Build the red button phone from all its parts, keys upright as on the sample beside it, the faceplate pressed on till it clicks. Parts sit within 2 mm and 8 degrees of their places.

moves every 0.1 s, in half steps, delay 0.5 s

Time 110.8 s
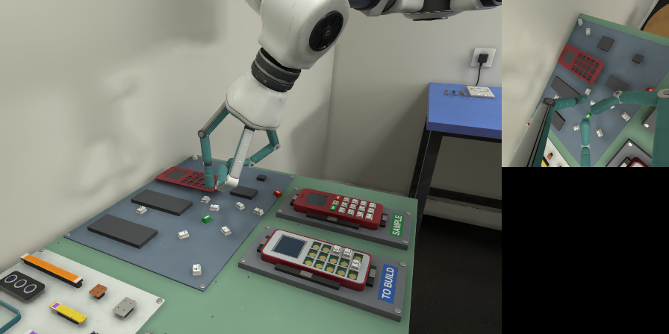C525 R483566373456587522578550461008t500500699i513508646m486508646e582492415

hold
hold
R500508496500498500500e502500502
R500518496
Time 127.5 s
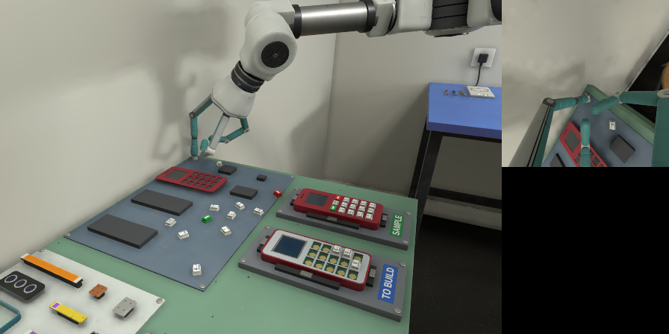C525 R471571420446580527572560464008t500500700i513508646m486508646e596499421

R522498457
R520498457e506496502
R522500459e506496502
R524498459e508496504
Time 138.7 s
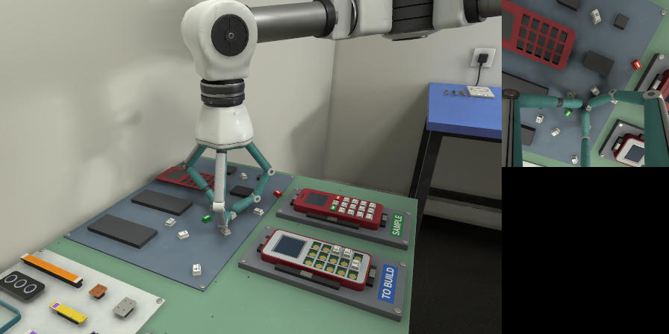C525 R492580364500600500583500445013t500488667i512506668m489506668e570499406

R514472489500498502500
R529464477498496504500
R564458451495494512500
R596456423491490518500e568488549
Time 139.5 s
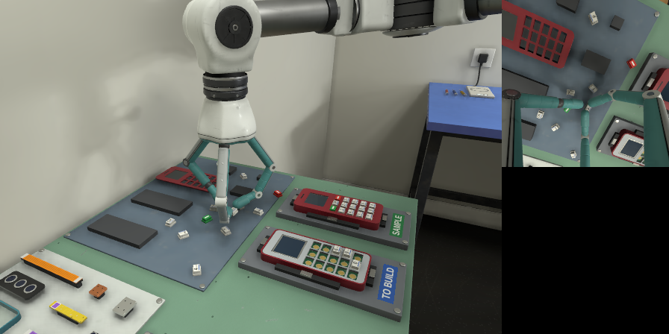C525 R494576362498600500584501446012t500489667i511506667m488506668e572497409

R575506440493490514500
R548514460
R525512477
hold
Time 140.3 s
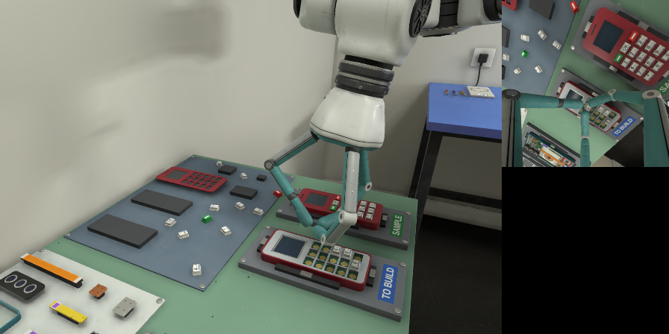C525 R522571339477597490588516455012t500489667i511506667m488506668e589499418

hold
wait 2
R500508498498508500500
R498516498498514500500
R498518498
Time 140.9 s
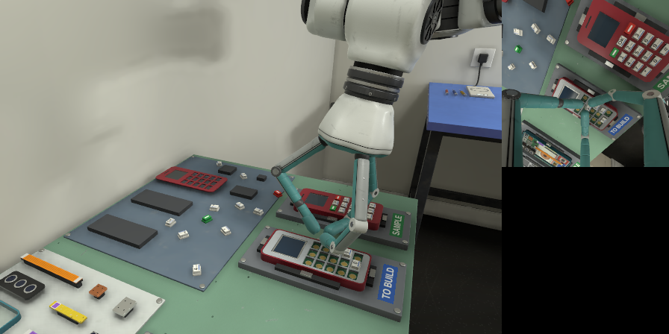C525 R523572338478597490588515455012t500489667i511506667m488506668e589500418

R500514498
R500506498500504500500
R504502498
R504500500502502498500
R506500500504500498500
R504502498506500496500
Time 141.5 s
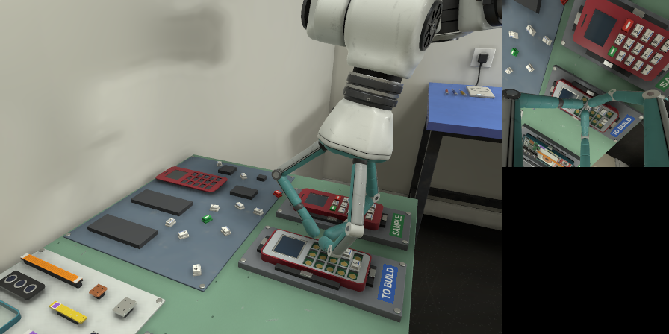C525 R523574338477597490585515450012t500489667i511506667m488506668e589502418

R502502498508500496500
R500502498508500496500
Ri498500499
Rt500499500i499501499m501500499
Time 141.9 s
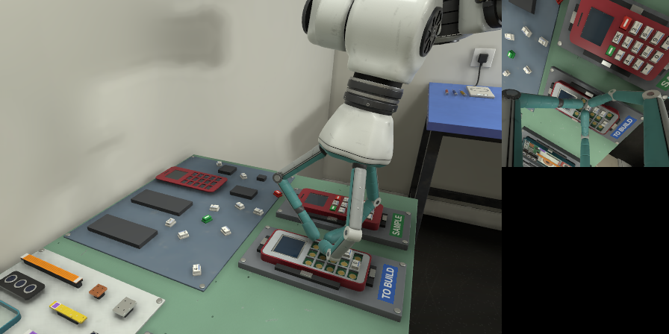C525 R523575338478597491585515449012t500489667i511506667m488506668e589502418

R500498498t500496501i502502500m499502500
Rt500494501i503503500m498503500
Rm497502500
Ri502501500m498501500
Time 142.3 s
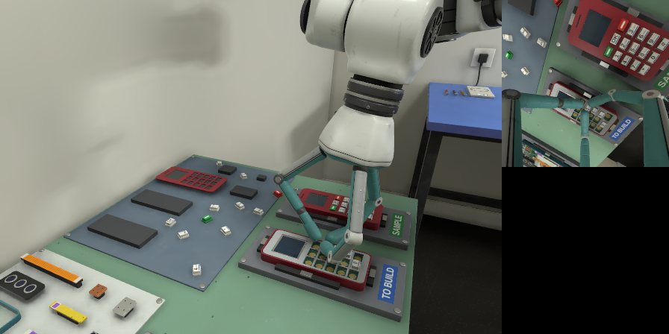C525 R523575338480598494585515450011t500489667i511505667m488506668e587501417

hold
hold
hold
hold
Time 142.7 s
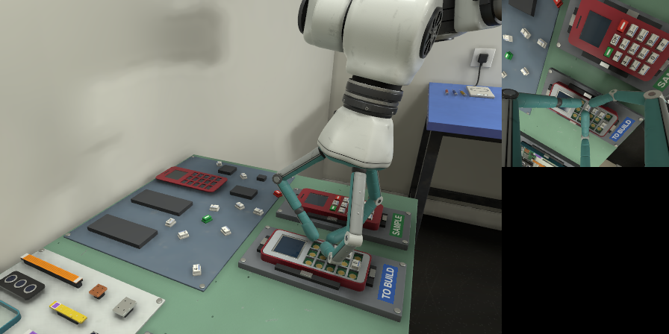C525 R524575339480598495585515450018t500484668i513508667m487508668e586501416

R500492496
R500486500500502500500
R492480510498510500500
R483476529496524498500
R465478562492556492500e527488517
R448480595485588489500
R435486617483612485500
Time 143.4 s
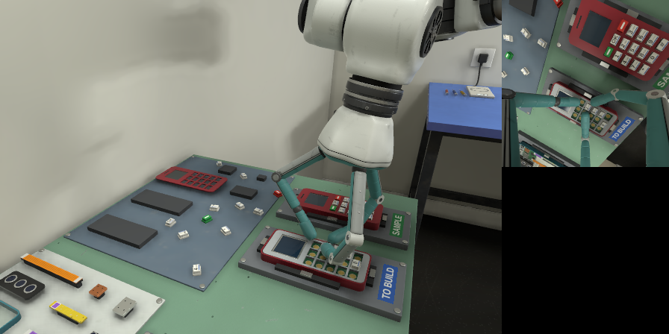C525 R524575338480598495585515449021t500483668i515508667m485508668e586501416

R430488629483624485500
R428492632483630485500
R428496632485632487500
R428500632487632487500
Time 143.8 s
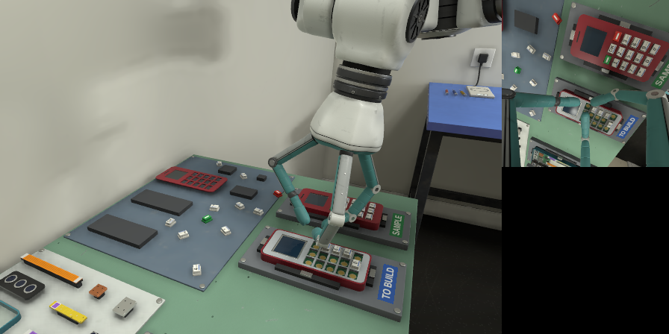C525 R518571348482598495566509426021t500483668i515508667m485508668e589499418

R428502634491632486500
R428504634493632486500
R428506632495632488500
R428508632495632488500
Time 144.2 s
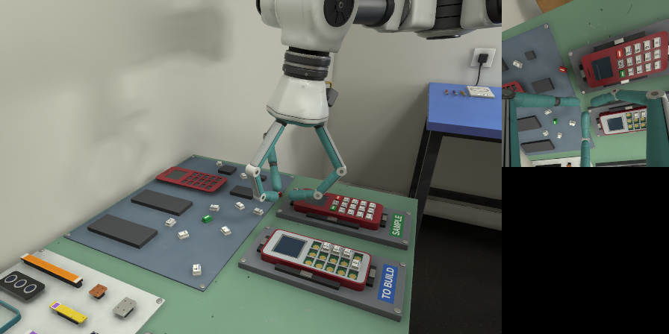C525 R509570366487599496513498401021t500483668i515508667m485508668e592500419

R432512629498630490500
R439516615500618490500
R449518597502602492500
R463518568504574494500
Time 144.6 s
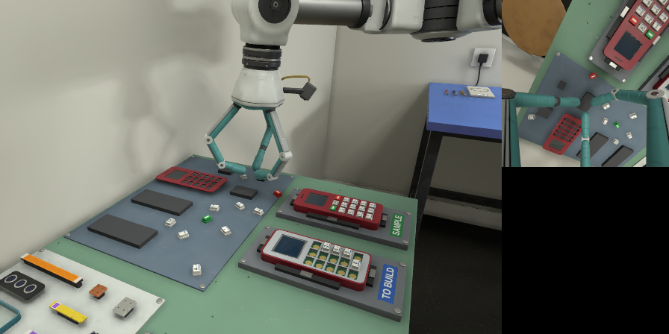C525 R497571390494600498438495422021t500483668i515508667m485508668e588501417

R476516543504546498500
R489510521504524500500
hold
hold
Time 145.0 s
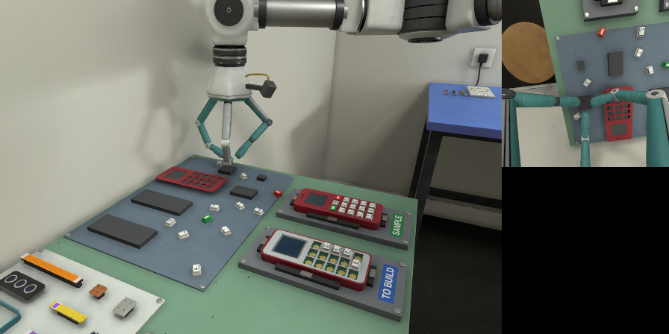C525 R488574408499600499404499473021t500483668i515508667m485508668e579500413

hold
R500498498
hold
hold
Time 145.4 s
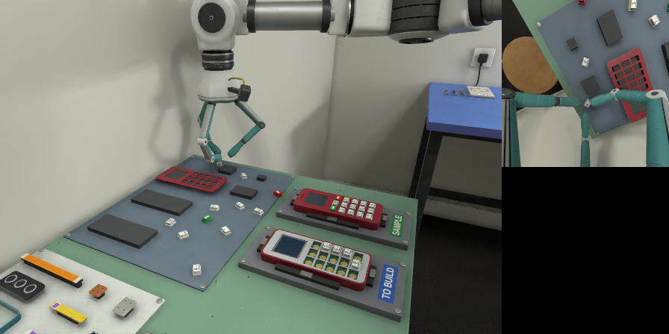C525 R486576412500600500401500487021t500483668i515508667m485508668e576501410

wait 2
R502508496
R504518496498500500500
R504522496
R502516498t500503500i498499500m503499500
R498508498t500505500i496498500m505497500
Rt500505500i496498500
R498500496t500504500i496498500m503498500
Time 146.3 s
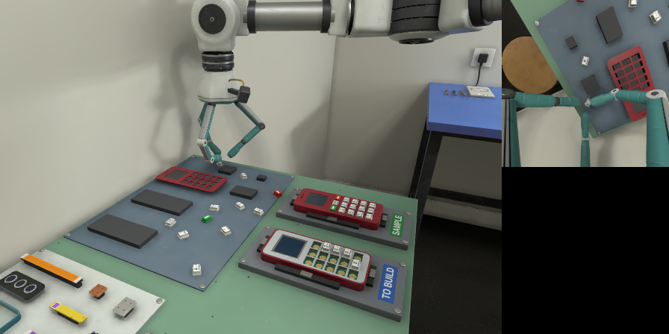C525 R486577412500600500401500488021t500483668i515508667m485508668e576501410

Rt500501499i498499499m502499499
Rm502500498
hold
hold
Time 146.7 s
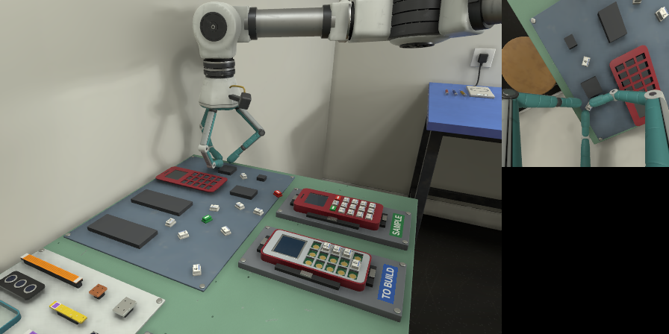C525 R486579412500600499401500488013t500488668i512507668m489506668e576502410

Rm502500499
hold
hold
R500490498
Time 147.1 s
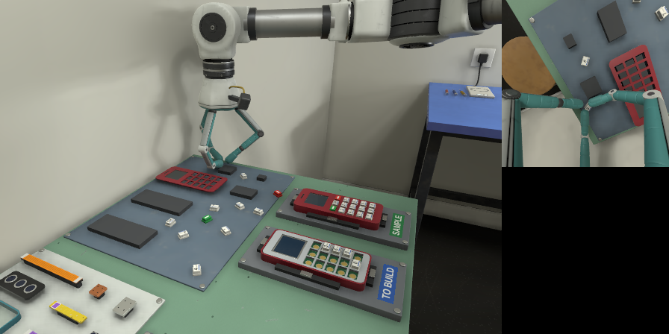C525 R486580412500600499401500488012t500489667i512506667m489505667e576502410

R502484494
R507476484502490500500
R518472463504476500500
R537470428506442500500
R555468395510408500500
R570470369512382497500
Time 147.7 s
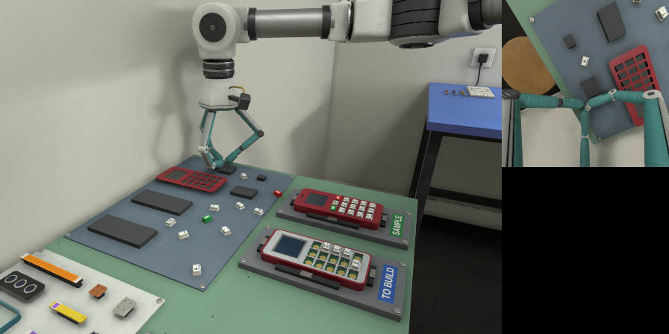C525 R486579412500600499401500488012t500489667i512506667m489506667e576502410

R577474356514370495500e529476521
R579480350514366493500
R579482350514364489500
R579484350513364487500
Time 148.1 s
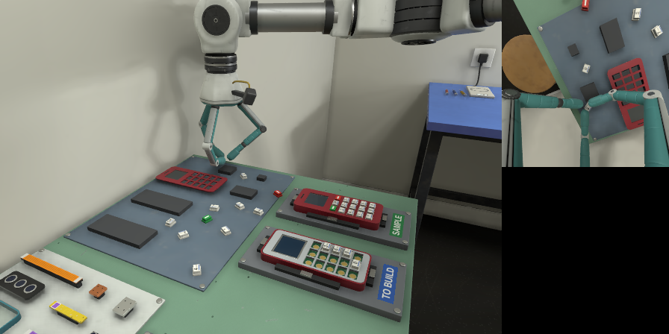C525 R489575406499600502404500471012t500489667i512506667m489506667e579500413

R579488350515364485500
R579490350517364483500
R579492350517366481500
R579496350517366477500
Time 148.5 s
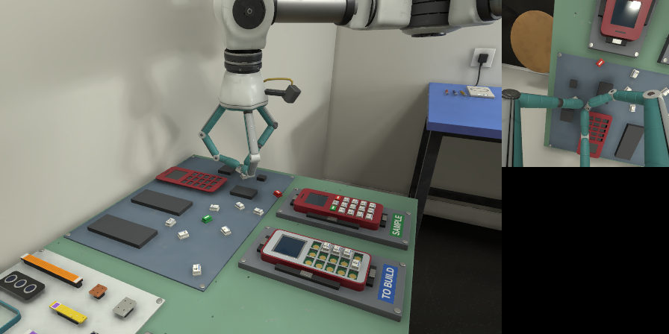C525 R502571383497600510451507413012t500489667i512506667m489506667e583497416

R577498354517370477500
R570504369517380477500e421474440
R559506391515396479500
R544510422511426483500
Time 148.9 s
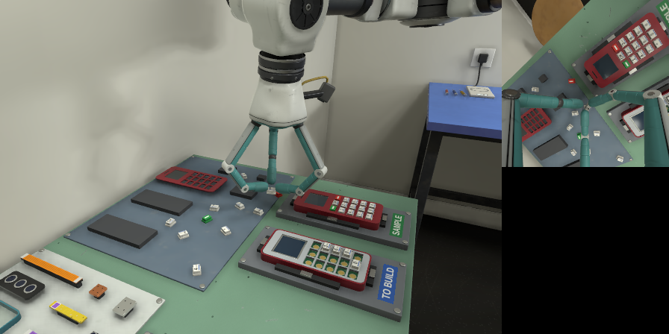C525 R512570363496599515513516402012t500489667i512506667m489506667e577493413

R530514449507454488500
hold
R507506486
hold
